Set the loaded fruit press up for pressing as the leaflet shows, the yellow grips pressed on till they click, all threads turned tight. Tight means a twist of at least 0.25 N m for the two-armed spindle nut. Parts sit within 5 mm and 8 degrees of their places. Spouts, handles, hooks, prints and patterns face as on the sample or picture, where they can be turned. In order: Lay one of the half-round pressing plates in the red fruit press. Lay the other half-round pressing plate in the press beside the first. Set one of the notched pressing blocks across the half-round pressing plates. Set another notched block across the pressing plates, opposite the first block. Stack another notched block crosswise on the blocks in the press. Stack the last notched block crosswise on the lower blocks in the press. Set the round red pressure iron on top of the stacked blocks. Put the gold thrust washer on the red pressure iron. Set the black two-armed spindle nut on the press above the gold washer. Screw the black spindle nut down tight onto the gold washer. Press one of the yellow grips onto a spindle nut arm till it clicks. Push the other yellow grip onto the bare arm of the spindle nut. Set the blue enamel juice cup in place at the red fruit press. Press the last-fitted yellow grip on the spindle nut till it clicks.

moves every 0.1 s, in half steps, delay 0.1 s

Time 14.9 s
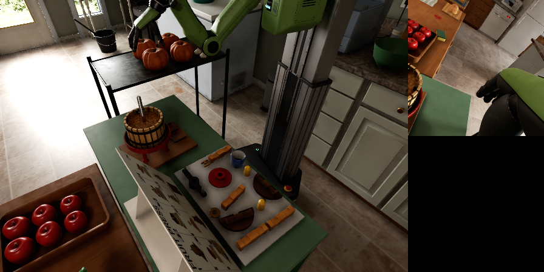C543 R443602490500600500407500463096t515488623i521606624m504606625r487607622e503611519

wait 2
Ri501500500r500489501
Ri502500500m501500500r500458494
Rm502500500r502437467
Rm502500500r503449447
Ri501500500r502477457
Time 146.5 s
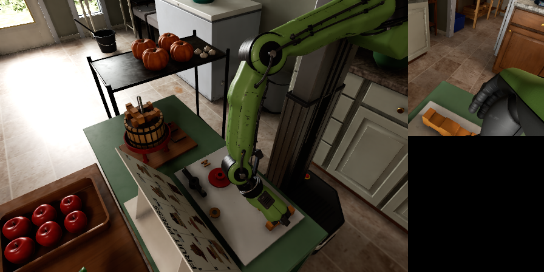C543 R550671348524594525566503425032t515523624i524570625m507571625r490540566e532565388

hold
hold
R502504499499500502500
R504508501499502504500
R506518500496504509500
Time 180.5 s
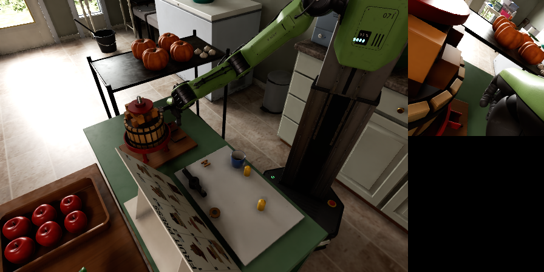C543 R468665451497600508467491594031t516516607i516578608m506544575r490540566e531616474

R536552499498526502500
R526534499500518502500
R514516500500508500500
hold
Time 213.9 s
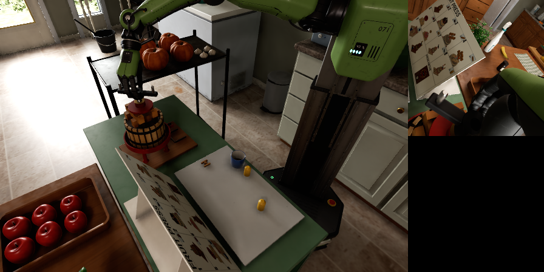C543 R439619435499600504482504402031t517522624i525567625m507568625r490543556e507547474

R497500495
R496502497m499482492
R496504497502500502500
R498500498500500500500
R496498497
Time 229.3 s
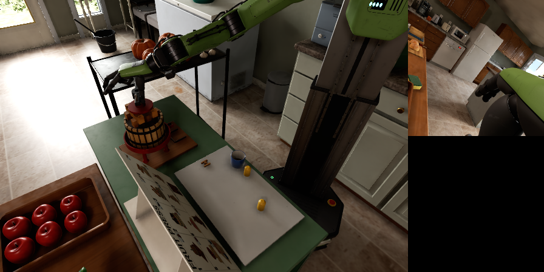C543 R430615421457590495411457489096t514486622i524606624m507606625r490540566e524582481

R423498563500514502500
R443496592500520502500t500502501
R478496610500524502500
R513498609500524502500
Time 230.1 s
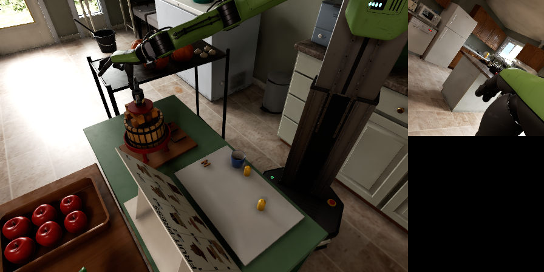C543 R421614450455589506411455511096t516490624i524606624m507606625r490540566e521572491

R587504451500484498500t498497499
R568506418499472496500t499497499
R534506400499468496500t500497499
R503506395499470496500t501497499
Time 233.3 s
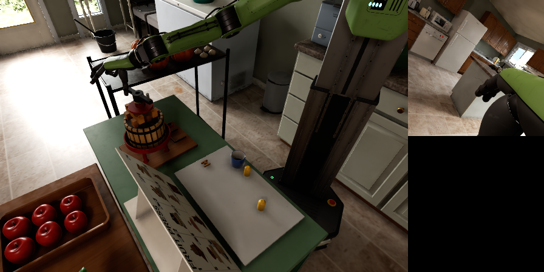C543 R415617444456590502410456504096t517489624i524606624m507606625r490540566e520576483

R587500512500502502500
R593502476500488500500t498497499
R583506438501478496500
R559508412501472494500t500496499
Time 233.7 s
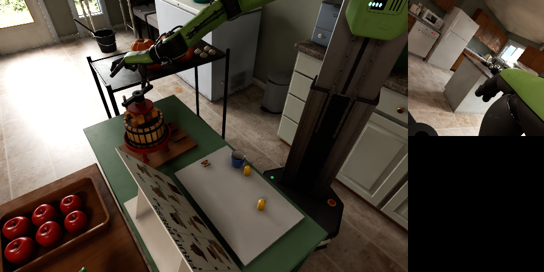C543 R431616448454589503411454506096t514490624i524606624m507606625r490540566e523566501

R524510399499472496500
R492506399498476498500
R459504414500484500500t502499500
R434500435t502500500
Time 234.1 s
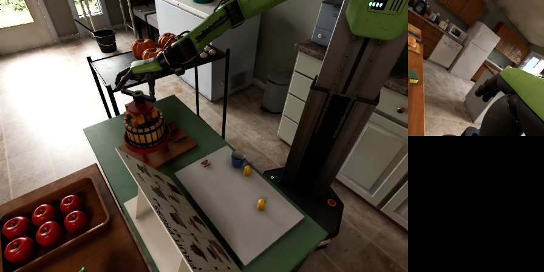C543 R438617429457590495410457489096t513486622i524606624m507606625r490540566e525576494

R416500466500500502500t503501500
R411498502500506502500t502503501
R418498545500512502500t502504501
R430496580500518502500t501504502
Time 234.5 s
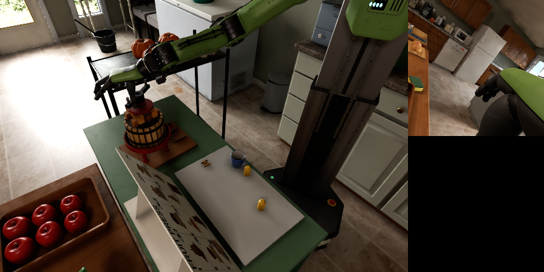C543 R422618421457590494411457488096t516485622i524606624m507606625r490540566e523582474

R463496605500522502500t500503501
R496496613500522502500t498502501
R531498598502520502500
R555496574502516502500t497500500
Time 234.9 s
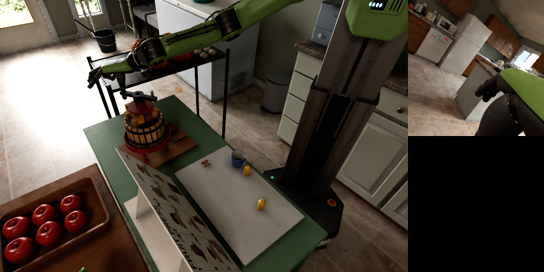C543 R414618439456590500410456500096t518489623i524606624m507606625r490540566e520577479

R575498540t497499500
R588500510500500500500t497498499
R592504470500488498500
R585508439501478496500t499497499
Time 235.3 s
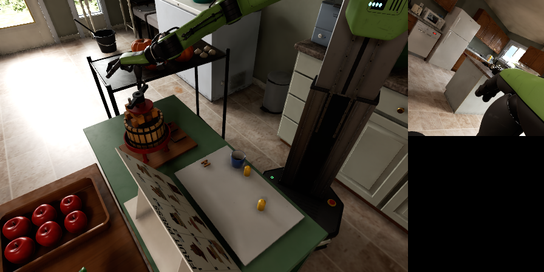C543 R427617450455589503411455506096t515490624i524606624m507606625r490540566e523569499

R559508422499476496500
R533508422499478496500t501498499
R512506437500484498500t502498499
R500504460500490500500
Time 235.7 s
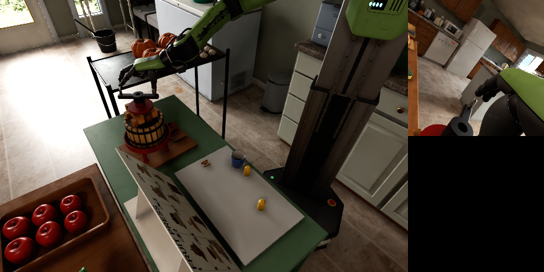C543 R440617436457590496410457492096t513488623i524606624m507606625r490540566e524570500

R497500479t503500500
Rt503501501
R500498498500500500500
Rt503502501
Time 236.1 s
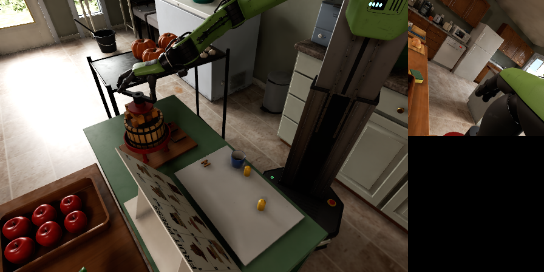C543 R440618430457590494410457488096t513486622i524606624m507606625r490540566e525574497

Rt503501500
R499500494t504502500
R498500489500498500500
R496500487
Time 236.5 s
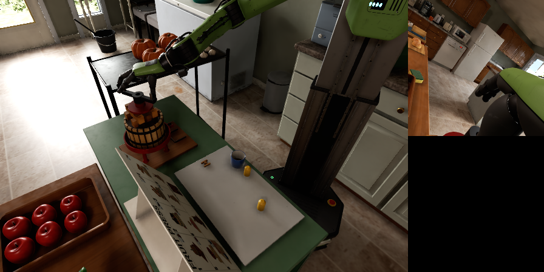C543 R440618430458590494410457488096t514486622i524606624m507606625r490540566e525575497

R496498487500498500500t503501500
R496498487t503499500
R494498489t504497499
R494498489498500500500
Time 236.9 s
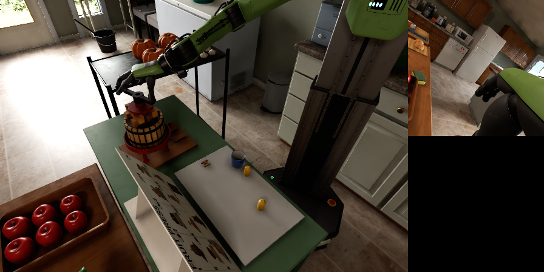C543 R440618428458590494411457486096t513486621i524606624m507606625r490540566e526577495

R494498487498498500500
R492496487t506501501
R492496489
R490498488500500500500
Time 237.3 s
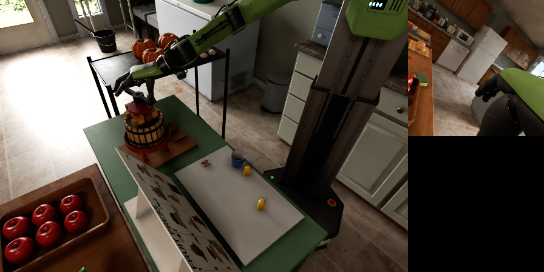C543 R439618426458590493411457485096t513481619i524606624m507606625r490540566e526579493

R490498486t507503502
R490496486
R490496488t508504502
R489496492
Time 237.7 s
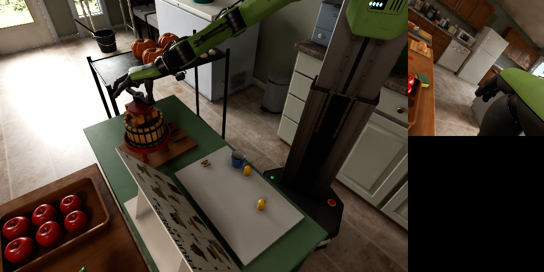C543 R438618424458590493411457484096t512480618i524606624m507606625r490540566e526580490

Rt509505502
hold
R493496495t509505503
Rt509505503
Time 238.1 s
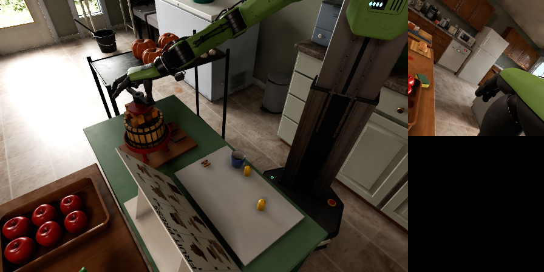C543 R438618424458590493411457484096t513478617i524606624m507606625r490540566e526581489

R491496492
R489496492
R487496490498500500500
R485496490
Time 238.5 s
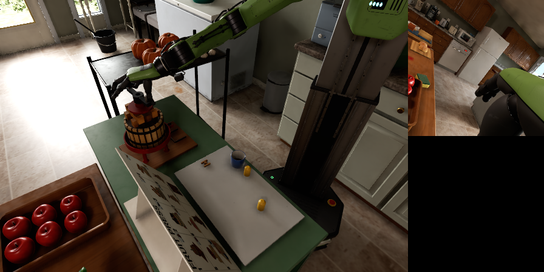C543 R437619423458590493411457484096t513477617i524606624m507606625r490540566e526581488

R483496489t509506504
R483496491t509507504
Rt509508504
R497504495500500500500t509509505
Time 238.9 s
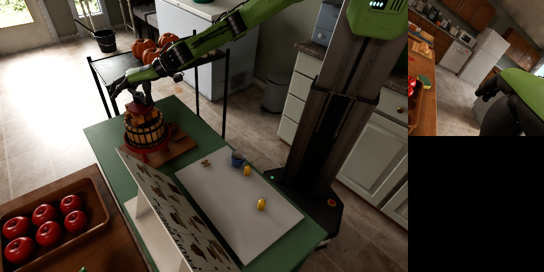C543 R437619422458590492411457483096t511474615i524606624m507606625r490540566e526582486

hold
hold
R488498502
Rt510506503
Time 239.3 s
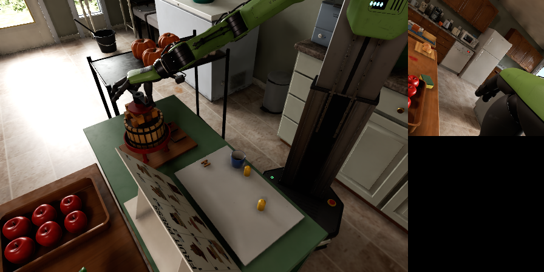C543 R438620421458591492411458482096t510477617i524606624m507606625r490540566e527583486

Rt510506503
R485496506t508509506i500493501m500496500
R494496511t507511507i500485501m500488500
R503490517t507510506i500486501m500488500
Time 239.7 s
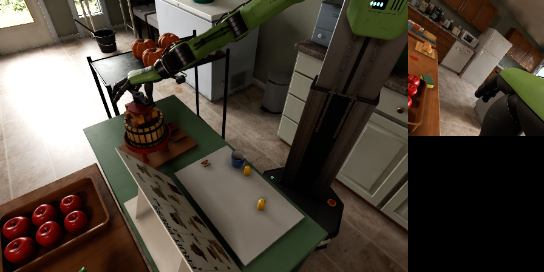C543 R439620420459591492411458482096t508481619i524601625m507604625r490540566e527583486

R511466520499506504500t505505503i500489500m500488500
R521442518499508506500i500489500m500488500
R535434508503508507500i500489500m500488500
R545444495507504505500i500489500m500488500
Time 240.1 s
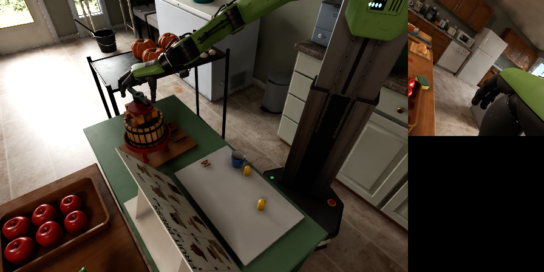C543 R442613423456590493411456485083t515488623i524584626m506587625r490540566e525578493

R564482480510496500500i500489500m500488500
R579522472513486492500i500495500m500490500
R588546470512480488500i500496500m500495500
R590550472512480488500t500510502i500497499
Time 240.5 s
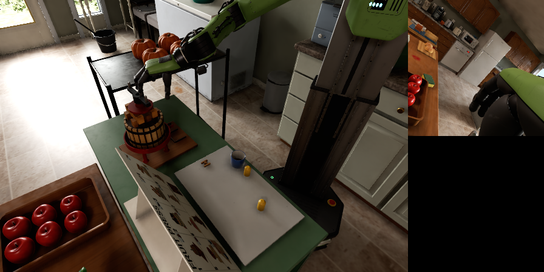C543 R456611420458591498412459477071t515488623i524573626m506573625r490540566e526577496

R589556474510480487500t500524504i499490498m500494498r500500498
R587560474508480485500t500510501i500499500m500499500r500500501
R585562475506480485500t500509499r500500501
R583564477506480485500t500503498
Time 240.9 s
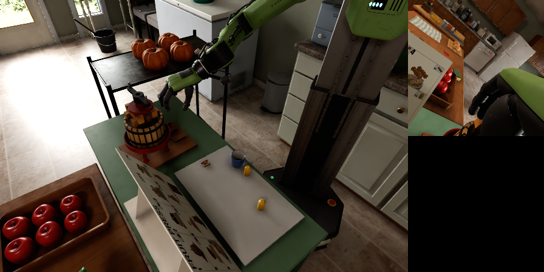C543 R475623415467595499413470462050t515504626i523568625m506570625r490540565e534586496

R582566479505480485500t500507499i500502500
R582566479503482484500t500512500
R582566479503482484500t500514500
R580568479502482486500t501515499i499493499m500493498r500500499
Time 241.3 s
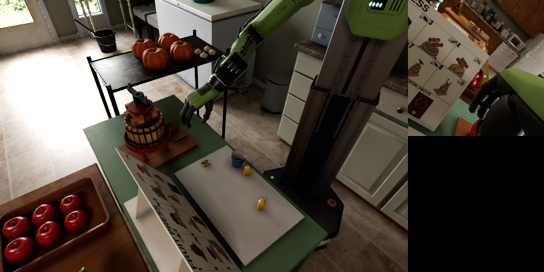C543 R492636410478597499416480450043t515513624i524571625m506572625r490540566e545596495

R578568478504482486500t500503500i500500501m499500500r499500500
R580568479504482486500t500505500i500498500m500498500r500500499
R582566481502482486500t500499500i501504500m500504501r500500501
R584566483502482488500
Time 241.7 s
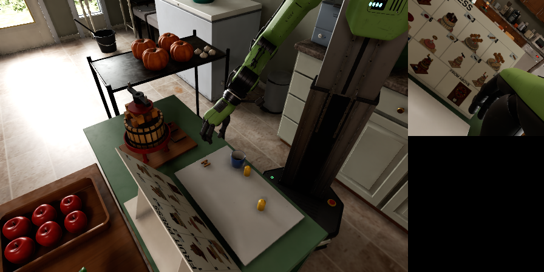C543 R508650406487599499422489438032t515522624i523569625m506569625r490540566e559605491

R586564483502482488500t500499500
R586562483502482488500
R584558483504484490500
R579550484504484490500r500500499
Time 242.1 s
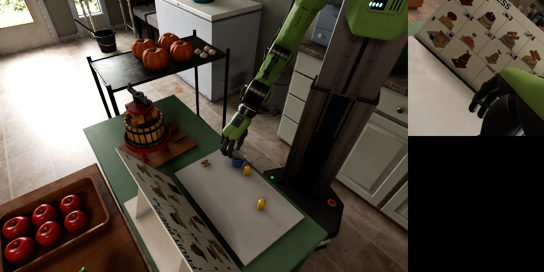C543 R526663403495600500430496429035t515522624i524572625m506572625r490540567e575611488

R567540488501486492500
R550528492501490496500
R527514496
hold
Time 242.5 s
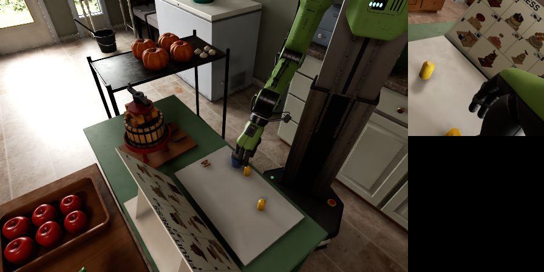C543 R538671401499600501436500423035t515522624i524572625m506572625r490540566e586613485

R502500498
R502500498
R502500498500500500500
hold
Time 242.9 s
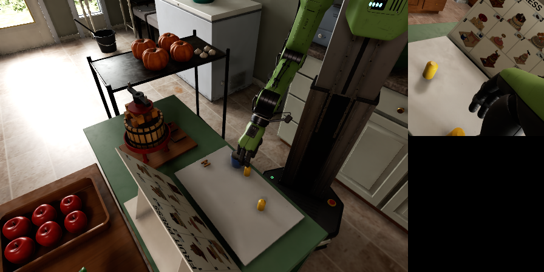C543 R539671401499600501436500423035t515522624i524572625m506572625r490540566e587613485

R500506500
R500518502
R500534502
R502548502500498500500
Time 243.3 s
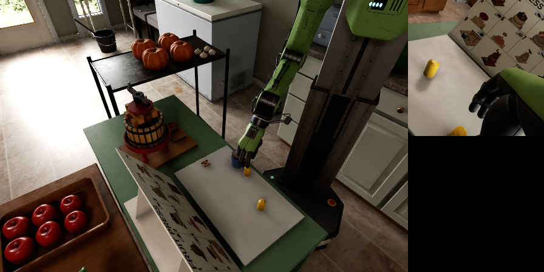C543 R539673401499600501437500423035t515522624i524572625m506572625r490540566e587613484

R502548500
R500540500
R498530500
R500522500
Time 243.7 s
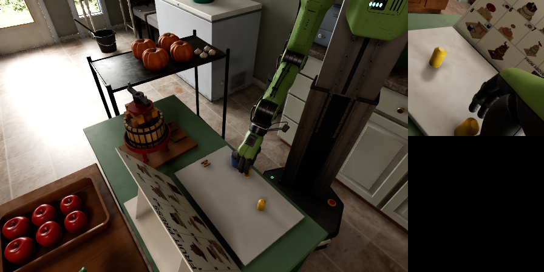C543 R539682401500600501437500422035t515522624i524572625m506572625r490540566e588614482

R500512500500500500500
hold
R500500500
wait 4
R500500502
hold
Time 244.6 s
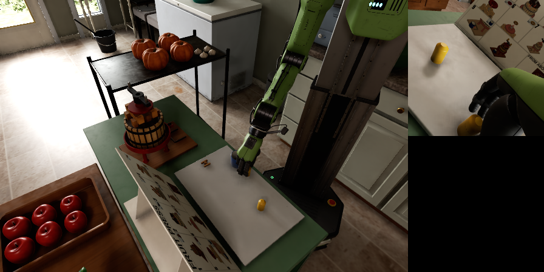C543 R539685401500600500437500422035t515522624i524572625m506572625r490540566e588614481

hold
hold
Rt500505500i500496500m500495500
hold
Ri500496500m500495500
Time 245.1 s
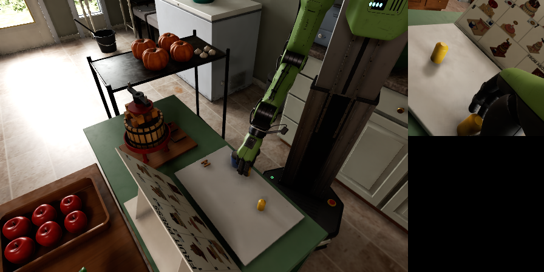C543 R539685401500600500437500422031t515524624i524570625m506569625r490540566e588614482

Rt500504500i500496500m500495500
Rt500504500i500496500m500495500
Ri500496500m500495500
Rt500499500i500496500m500499500
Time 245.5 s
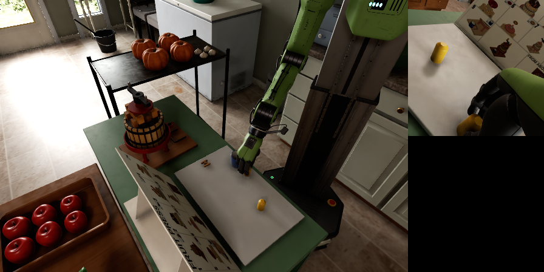C543 R539685401500600500437500422021t515528624i524565625m506564626r490540566e588614482

Ri500496500
Rt500501499i499500500m500499499
Rt500509498i499499499m500495498
Rt501515496i499496498m500493497r500500497
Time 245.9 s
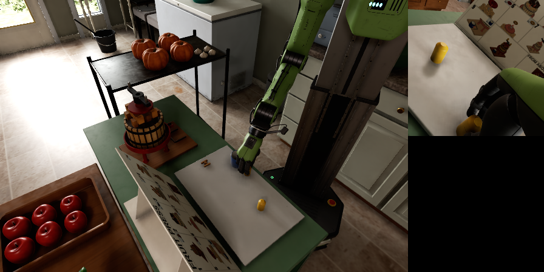C543 R539685401500600500437500422021t515527624i524563625m506563625r490540566e588614482

Rt501512497m500494498
Rt501513497i499494499m499493498r500500497
Rr500500497
hold
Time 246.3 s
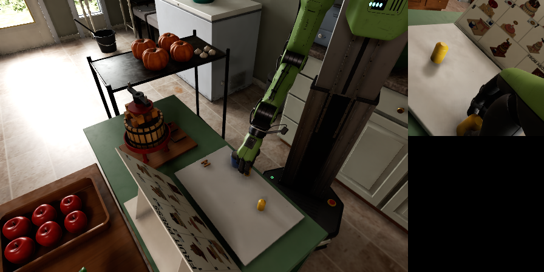C543 R539685401500600500437500422018t516530624i524563625m506562625r490540563e588614482

Rt501513496i499494498m500493497r500500497
Rr500501497
R500494500t501514496m500492497
R500480500r500501497
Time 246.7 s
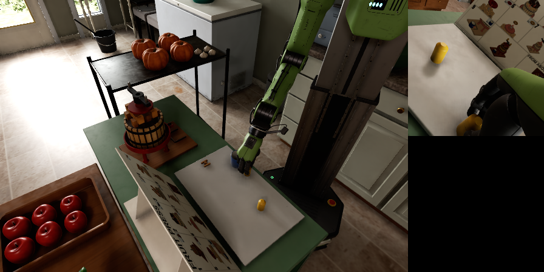C543 R539685401500600500437500422017t516530624i524563625m506562625r490541559e588614482

R498460500t501515496i499493498r500501498
R498438500500502500500
R488420500500506500500r500501499
R469412503502514498500t500516495m500492496r500501499
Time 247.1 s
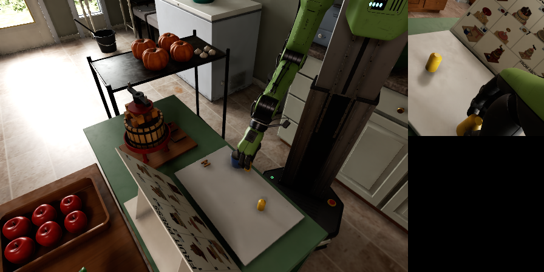C543 R538675401499600500436500423017t516530624i524563625m506562625r490542556e587613484

R446414506504522499500
R430418507504530499500t501517495i499492498m500491496
R419426509504534499500
R415432513506536501500
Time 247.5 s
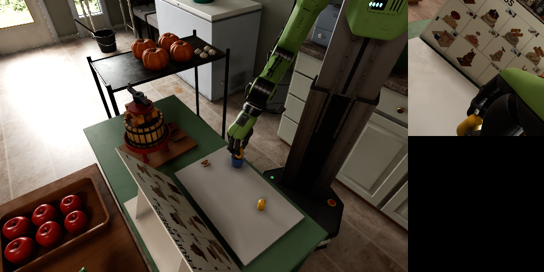C543 R527657403501600503424502435017t515530624i524562625m506562625r490543556e577612485

R415434515506538503500
R415436515505538505500
R414438517505538505500
R416440517507536505500
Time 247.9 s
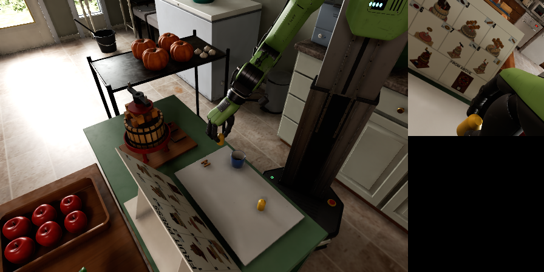C543 R509644405500600506409502458017t515530624i524562625m506562625r490543556e561609482

R416442519507536505500
R416442519505538507500
R418442519503538507500
R420442520503538505500
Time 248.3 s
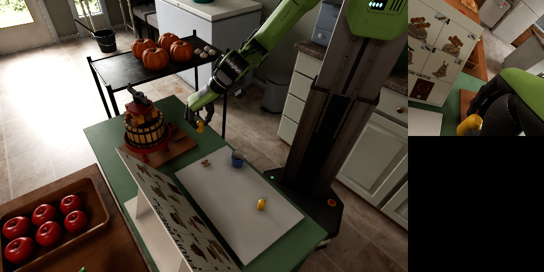C543 R492632409498599510401500484017t515530624i524562625m506562625r490543556e547603476

R420442520503538505500
R420442520501538504500
R424442522499536504500
R427444523500538502500
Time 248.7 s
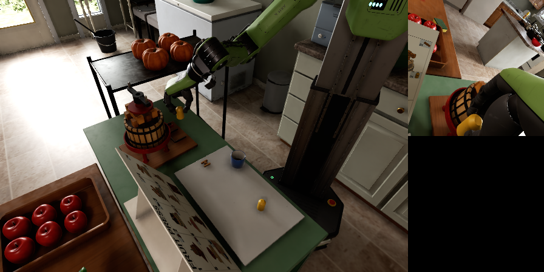C543 R476620413499599512401498511017t515530624i524562625m506562625r490543556e535596469

R429446525498538502500
R431446525493538503500
R433448526493536503500
R437450528491536503500
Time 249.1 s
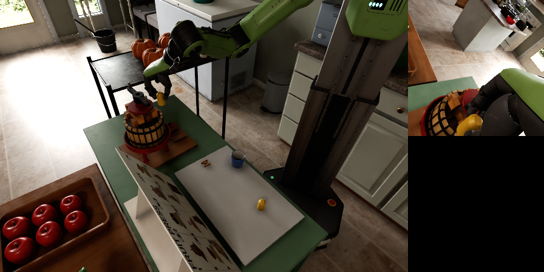C543 R461609417501600508407497538017t515530624i524562625m506562625r490543556e526587462

R443456527491534503500
R451462529489532502500
R464480523491526503500
R482508513496514501500
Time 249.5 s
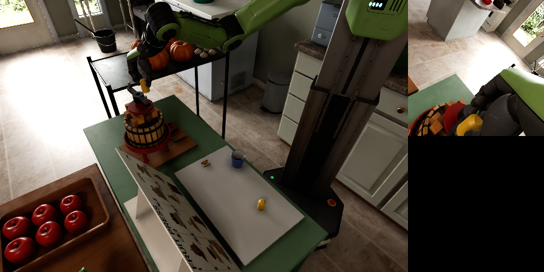C543 R449601423501600502419500559017t515530624i524562625m506562625r490543556e519578458

R495526505498506502500
R500528502
R500518500
R500508500
